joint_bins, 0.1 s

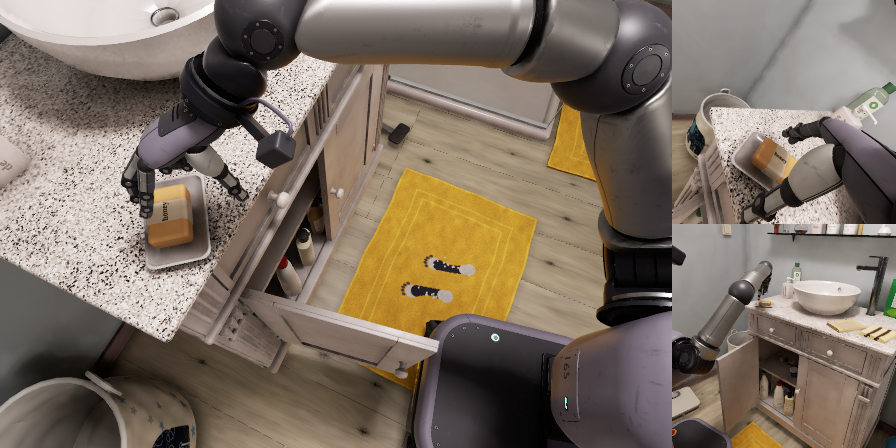R joints 145 17 36 60 -19 -56 -4, 602 -57 518, -1 20 -98, 91 40 8, 81, tips 12 -11 103, 20 88 105, 5 90 106, -8 34 55. Torso joints 443. Camera 400 91 881, 12 -39 -91, -97 -25 -2

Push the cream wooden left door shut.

128 128 128 128 128 128 128 255 128 128 128 128 128 128 128 128 128 128 128 128 128
